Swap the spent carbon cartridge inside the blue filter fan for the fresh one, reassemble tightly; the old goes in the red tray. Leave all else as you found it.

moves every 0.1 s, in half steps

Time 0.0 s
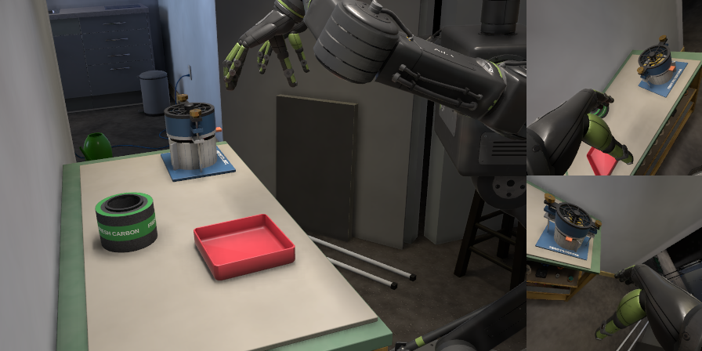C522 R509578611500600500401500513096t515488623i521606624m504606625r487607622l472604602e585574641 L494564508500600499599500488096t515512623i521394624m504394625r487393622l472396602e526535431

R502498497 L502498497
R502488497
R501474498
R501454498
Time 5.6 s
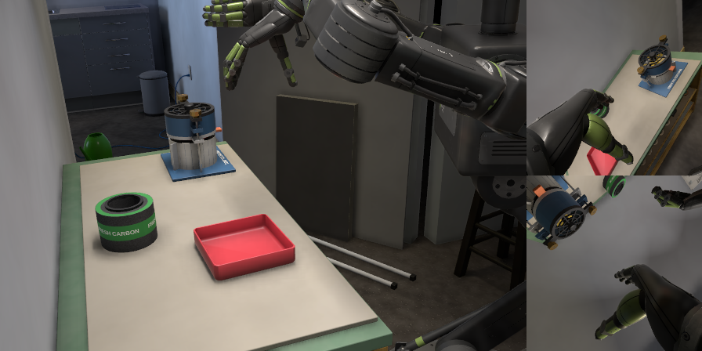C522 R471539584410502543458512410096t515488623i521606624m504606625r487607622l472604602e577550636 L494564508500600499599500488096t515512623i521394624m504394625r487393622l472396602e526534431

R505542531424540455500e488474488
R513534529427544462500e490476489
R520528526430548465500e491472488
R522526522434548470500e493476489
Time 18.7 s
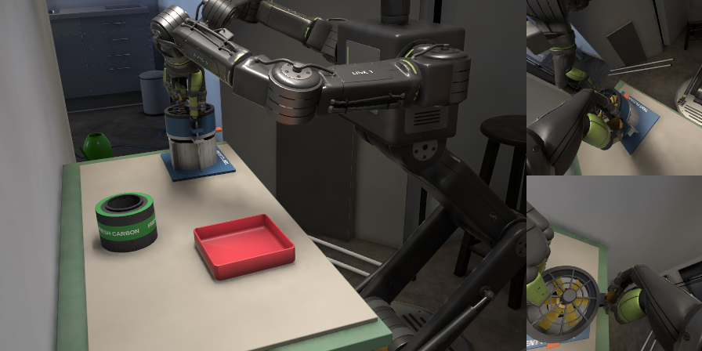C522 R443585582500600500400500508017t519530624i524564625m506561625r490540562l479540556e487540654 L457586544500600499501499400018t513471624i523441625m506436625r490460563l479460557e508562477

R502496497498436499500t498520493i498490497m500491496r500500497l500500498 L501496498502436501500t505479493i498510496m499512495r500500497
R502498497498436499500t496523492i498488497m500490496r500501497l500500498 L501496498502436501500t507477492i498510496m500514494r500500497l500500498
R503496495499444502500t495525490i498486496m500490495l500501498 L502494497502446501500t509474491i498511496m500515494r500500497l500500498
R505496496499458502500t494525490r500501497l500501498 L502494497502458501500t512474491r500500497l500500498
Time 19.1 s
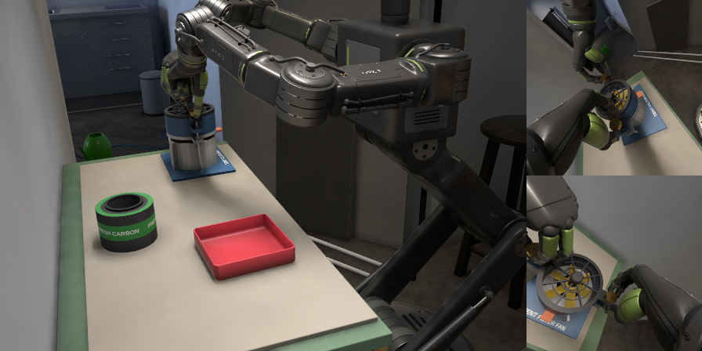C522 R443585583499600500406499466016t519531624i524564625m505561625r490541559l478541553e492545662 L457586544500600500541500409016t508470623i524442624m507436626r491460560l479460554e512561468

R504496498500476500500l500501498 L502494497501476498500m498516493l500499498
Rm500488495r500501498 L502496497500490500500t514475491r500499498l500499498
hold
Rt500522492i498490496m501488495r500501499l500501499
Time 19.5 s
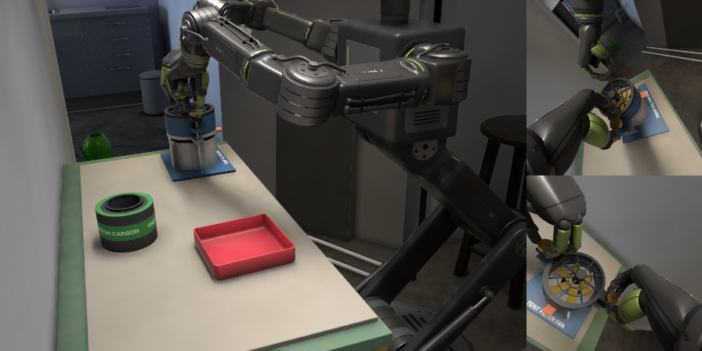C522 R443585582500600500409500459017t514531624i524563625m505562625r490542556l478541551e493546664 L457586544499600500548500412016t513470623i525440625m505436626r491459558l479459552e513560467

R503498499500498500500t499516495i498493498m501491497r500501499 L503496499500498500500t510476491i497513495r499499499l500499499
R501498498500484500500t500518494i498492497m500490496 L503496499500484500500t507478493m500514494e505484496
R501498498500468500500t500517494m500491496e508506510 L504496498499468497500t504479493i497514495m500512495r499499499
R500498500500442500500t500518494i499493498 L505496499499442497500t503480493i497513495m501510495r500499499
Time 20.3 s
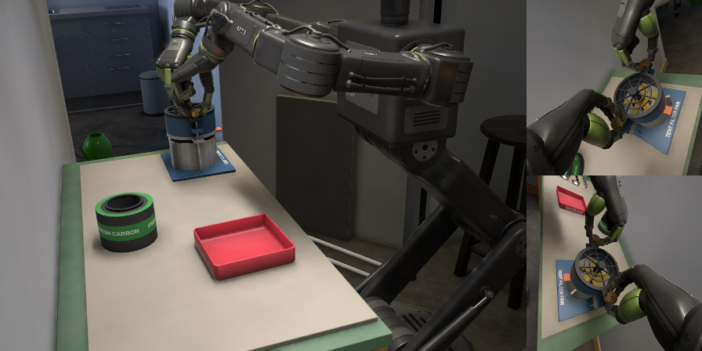C522 R443585583500600501468501405017t515531624i524563625m506563625r490543556l478542551e493552666 L456586544500600501597500477017t517470624i525439625m506437625r490457556l478458551e514549468

R501496498498404499500 L506498501498406499500
R501496498497402501500 L506498501498404499500
R501496498497402501500e451504434 L506498501498402499500
R501496498500402500500 L508500502499402497500e477474593
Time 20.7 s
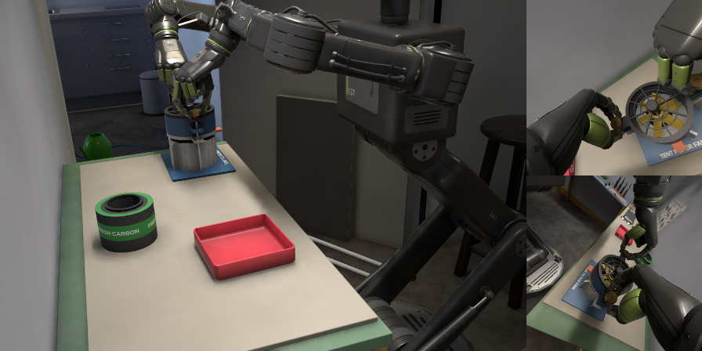C522 R443585582500600499538500407017t515531624i524564625m506563625r490543556l478542551e484553655 L456586544499600501589501546017t516470624i525439625m506437625r490457556l478458551e510542482

R501496498500404500500 L507500504499404497500e485470596
R501496498500404500500t500518494 L505500503498404496500e489480598
R501496498500406500500t499515495i498491497m500491496 L507500504498406496500t502485495i497511496m499510496
R501496498501422498500t500506498i499496499m500496499e472492421 L507500504499422497500t501494499i499504499m500504499e494502578
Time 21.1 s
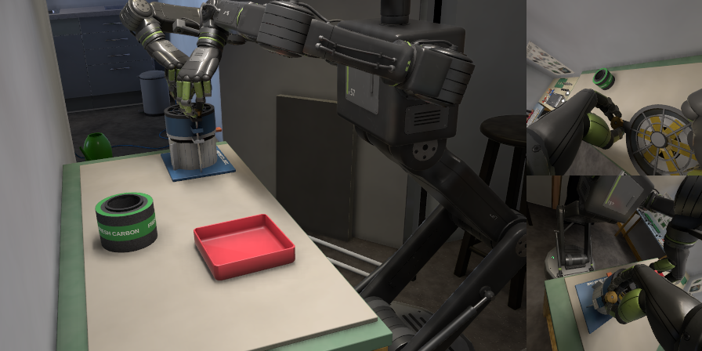C522 R443585582500600499588500453018t515531624i524564625m507563626r490543556l478542551e476553638 L456586544499600500539501592017t516470624i525439625m506437625r490457556l478458551e507538501

R501496498503446499500t500499500i500501500m500501500e488472446 L507500504499448497500t500501500i500499500m500499500e501498554
R503494499502482501500t500497500i500502500m500502500 L508500502499484497500t500503500i500497500m501497500e502492524
R502496501502518501500t499495500i500504500m500504500e506486510 L508500502501520498500t501505500i500496500m500496500
R503498502502558501500t499494500i499504499m500505499r500500503l501498503 L506500501500560500500t500506500i499493499m500495499r500502504l500502502
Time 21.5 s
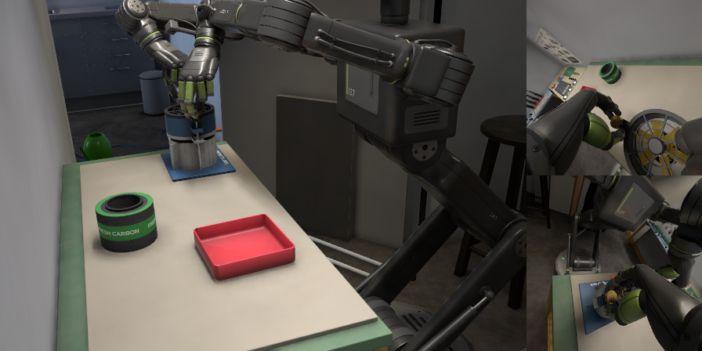C522 R442585582500600499590500455026t515527624i525569625m506568626r490543556l478542551e475549634 L456586544499600500537500593026t517474624i525434626m506432626r490457556l478458551e507536505

R504498500502592501500i499504500m500505499r500499503l500499503 L504498500500590500500t499503500i499494499r500501503l501503503
R505498499502610501500i499502500m500502499r500498507l500499503e544500598 L505496499500608500500i499496500m500498500r500502507l501502505
R505496499500612500500i500499500r500499504l501497504 L506496497500610500500i499499500m500500501l500500504
R505496499500612500500m500499500r500500504l501498504 L505496496500612500500i500501500r500500504l500500503e524514400
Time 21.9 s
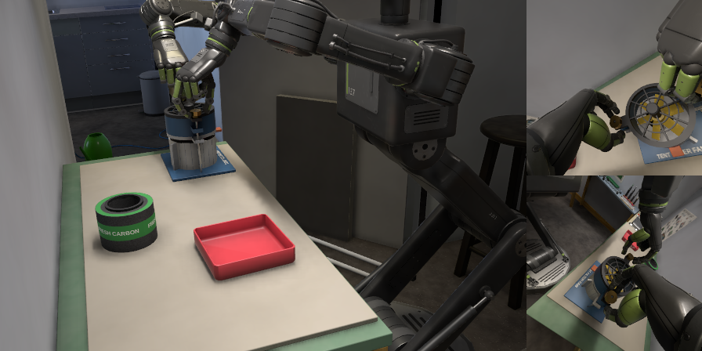C522 R442585583499600500531501405032t515524624i524570625m506571625r490541562l479539556e483549653 L457586544500600499592500539032t516476624i524429625m506429625r490460563l478461557e511535486

R504498498500612500500i500499500r500500502l501499503 L502498497500610500500m500501500r500500502
R504498498500606500500r500500502e553480557 L502496497502604501500r500500502l501500502
R504498498499596502500r500500502l500500502 L502498497502596501500
R504498498499590502500 L500498496502590501500l500500502
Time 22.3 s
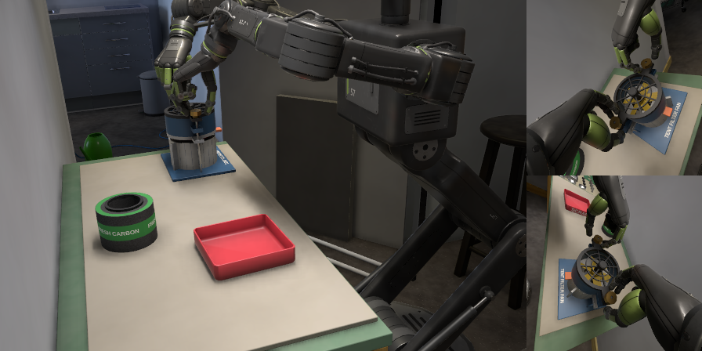C522 R443585582499600500458500409031t515524624i524570625m506570625r490541565l479539559e494545665 L457586544500600499594500466031t516476624i524430625m506430625r490459565l479461559e515543469

R504498498500588500500r500499501e520474509 L500498496502586501500l500500501e507542469
R504498498500588500500r500499501 L500498496500586500500
R504496498500590500500 L501498498499588502500
R503498499500592500500 L501498498501590503500
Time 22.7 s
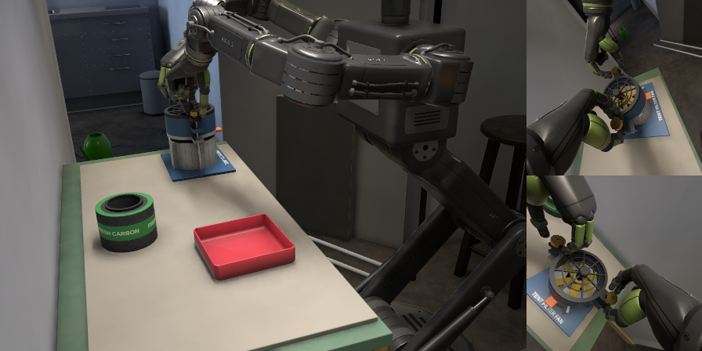C522 R443585582500600500411500454031t515524624i524570625m506570625r490540566l479539559e496539665 L457586544500600499554499416031t516476624i524430625m506430625r490459566l479461560e515552465

R501498498502596501500 L501498498502596501500
R502496497502604501500 L502500497500602500500
R504496498502600501500t500503500i500496500m500496500e468448421 L504500500499598502500t499497501i500504501m500505500
R503496499502572501500 L504498500501572503500
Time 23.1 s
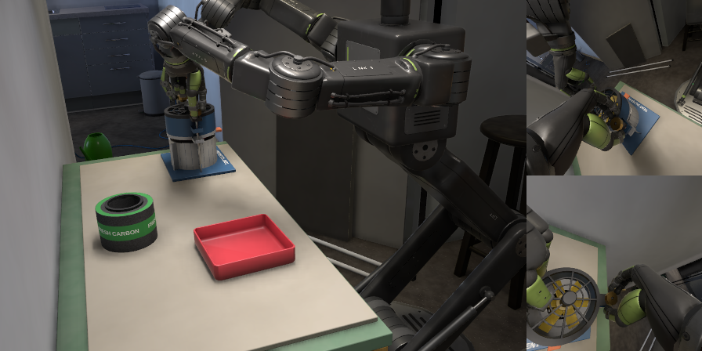C522 R443585582500600500402500522027t515525624i524568625m506568625r490540566l479539559e491530652 L457586544500600500487500401028t515475624i524432626m506433625r490459566l479461560e508559477

R503496499500536500500i500496500m500496500 L504496500501538503500t500496500i500505500m500505500
R505498499500498500500t500503500i500496500m500496500 L504498498499500502500t500494500i500505500m500504500
R504498498500462500500i500496500m500496500 L503498499497462501500t500495499i499503499m500501499
R503498499498424499500t500503500e523536563 L501498498498422499500t501488497i499505498m500504498r500500498l500500498
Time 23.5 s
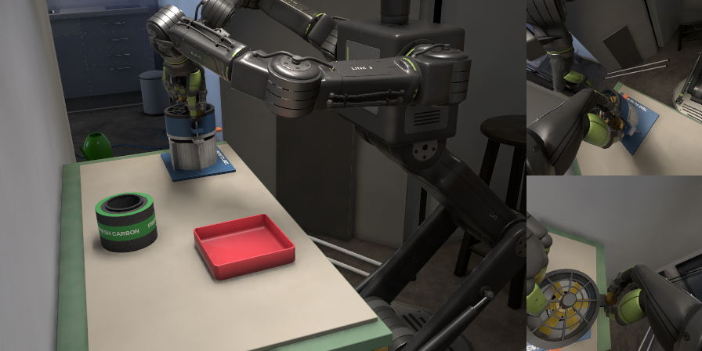C522 R443585582500600500401500512022t515527624i524564626m506564625r490540566l479539559e490529651 L456586544500600499497499400021t514472625i524437625m506436625r490459566l479461559e508559478

R503498499498402499500t500504499m500498499r500500499 L501498498500400500500t503481494i499508497m500508496r500500497l501500497
R503498499500398500500t501513497i499494498m500495498r500500497l501501498 L503496499502400501500t503481494r500500497
R503498499500404500500t502520494i498490496m499492496 L504496500503406499500i498508497m499509496r500500497l501499497
R501496498497408501500t501518494i498489496r500500497l501500497e512536530 L504496500503410499500t503482494i498509497r500500497e520448482
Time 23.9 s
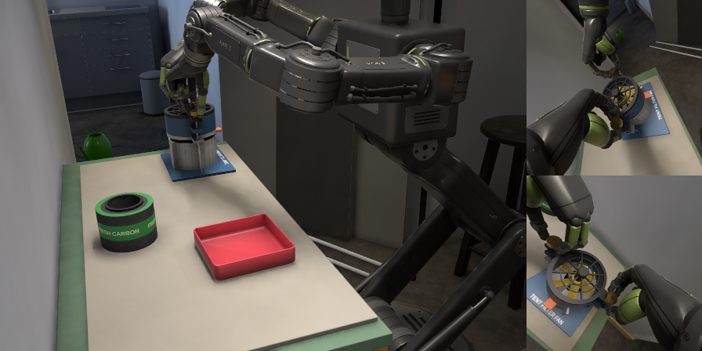C522 R443585582500600501418501443018t515530624i523564625m506562624r490540563l479540557e496540664 L456586544500600499564499423018t514470624i524438625m506436625r490459562l479460556e514555466

R501496498497412501500t501519494i498488496m500490496r500500497l500500498 L504496500502412501500r500500497l500500498
R503496499497412501500m500491497r500500497l500500498 L504496500500412500500t503482494r500500497l500500498
R503496499500410500500r500500497l500500498 L504496500501410498500e489466535
R503496499500410500500r500500497l500501498 L504496500501410498500m500510496r500499497l500499498
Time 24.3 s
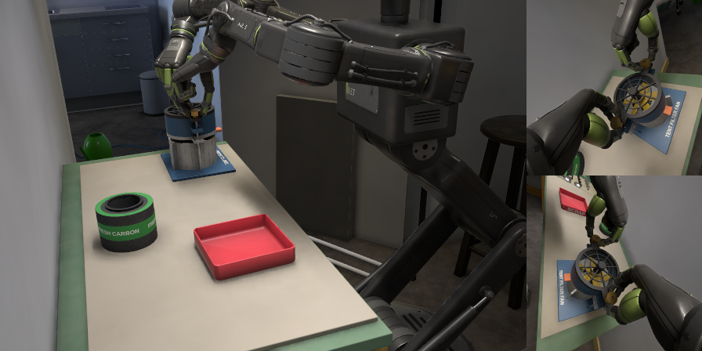C522 R443585582500600500469500405018t515530624i523564625m506562625r490540560l479540554e494545665 L456586544500600500598500478018t514469624i524437625m506436625r490460558l479460553e515544468

R502496501499402502500 L504498500501402498500
R502494501499394502500r500501498l500501498 L503498502499394497500
R500494500500388500500 L503498502499388497500r499499499l500499499e474468603
R500496500500386500500e440500404 L504498500498386499500
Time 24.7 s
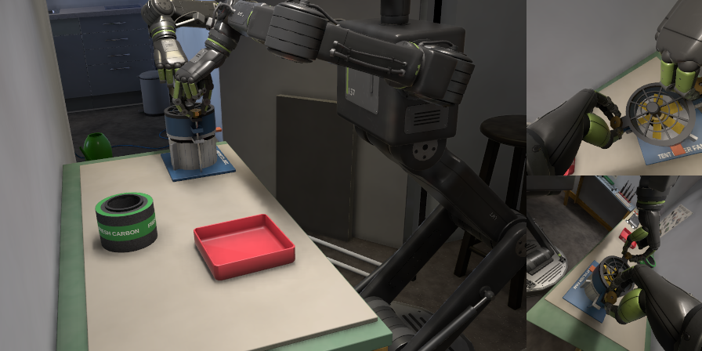C522 R443585582500600500545500411018t516530624i523565625m506562625r491541558l479541552e484549654 L456586544499600501585500553018t515469624i524437625m506436625r490458556l478459551e510538484

R500494500500386500500t499518494i498487496r499501499l500501499 L504498500498386499500
R500494500500390500500t499515495i499488497m500492497 L504498500499388497500t502486495i498508497m500508497r500499499
R500496500500412500500t500506499i499495499m500496499r500501500e469496414 L506500501499412497500t501494498i499503499m500504499e487512585
R500494500502442501500t500499500i499500500m500500499r501499501l500499501 L506500501499442497500t500501500i500499500m500499500r500501500e497500561
